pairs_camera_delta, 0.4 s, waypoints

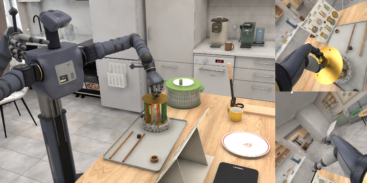R -357 -161 976, 93 22 -31, -37 35 -86, 96, tips 15 -12 123, 21 106 124, 4 106 125, -13 107 122, -28 104 102. L 98 21 1606, 9 93 35, -41 -29 86, 12, tips 15 -31 124, 23 -58 125, 5 -59 126, -10 -43 56, -22 -42 51. Camera 866, -6 -92 -40

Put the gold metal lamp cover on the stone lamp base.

R: position x=+1 y=+0 z=+0 | L: position x=-1 y=+0 z=+2 rotation rx=+0.0 ry=+0.2 rz=+0.1 grip=-12 thumb thumb_x=+1 thumb_y=-21 thumb_z=-8 index index_x=-1 index_y=+9 index_z=-3 middle middle_x=+1 middle_y=+12 middle_z=-6 ring ring_x=+0 ring_y=+0 ring_z=+0 little little_x=+0 little_y=+0 little_z=+0
